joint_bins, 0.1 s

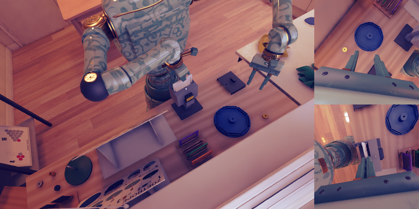R joints 102 22 -98 127 -118 82 -9, 327 1 967, 1 23 -97, 100 2 1, 3. L joints 93 61 -96 102 -102 68 -45, 516 254 935, 18 -39 -90, -90 -43 0, 42. Torso joints 311. Base. Camera 777 -241 1609, -52 10 -85, 45 88 -17

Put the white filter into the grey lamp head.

124 127 124 127 123 125 129 0 128 128 128 128 128 128 128 98 128 128 128 128
